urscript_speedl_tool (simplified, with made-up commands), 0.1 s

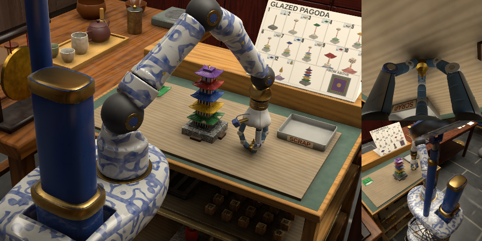R 277 949 1494, -1 100 -1, -9 0 100, 19, tips 0 -17 147, 16 9 146, -15 9 146. Base. Camera 1777, 2 50 87, 100 -4 0

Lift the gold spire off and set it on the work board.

speedl(in_tool([0.000, 0.000, 0.000, 0.00, 0.00, 0.00]), a=5)
rq_move(248)
set_thumb([0.000, -0.074, 0.040])
set_index([0.094, 0.061, 0.060])
set_middle([-0.085, 0.053, 0.054])
set_base([0.000, 0.000, 0.00])
